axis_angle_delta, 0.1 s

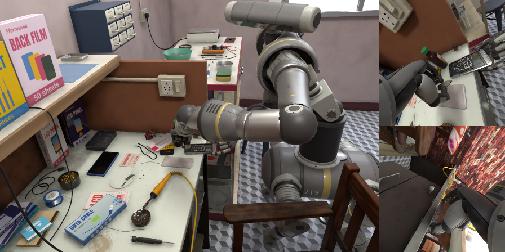R 478 241 757, 94 15 -31, -16 99 0, 40, tips 13 4 104, 13 74 105, 5 38 54, -8 36 49, -18 35 44. L 570 325 812, 0 0 -100, -51 86 0, 3, tips 14 -27 91, 16 -48 91, 6 -38 54, -9 -35 48, -18 -35 44. Camera 370 1133 1386, 19 -84 -50, -98 -19 -6

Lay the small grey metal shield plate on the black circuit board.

right position: 0.0 0.0 0.0; gripper: 2.4; thumb: 0.0 0.9 0.0; index: 0.0 -0.9 0.0; middle: 0.0 0.0 0.0; ring: 0.0 -0.1 0.0; little: 0.1 -0.1 0.1
left position: -1.1 -1.8 -0.4; rotation: 0.00 0.00 -1.00 8.3; gripper: 0.0; thumb: 0.0 -0.6 -0.3; index: 0.0 0.5 -0.2; middle: 0.0 0.0 0.0; ring: 0.0 0.0 0.0; little: 0.0 0.0 0.0
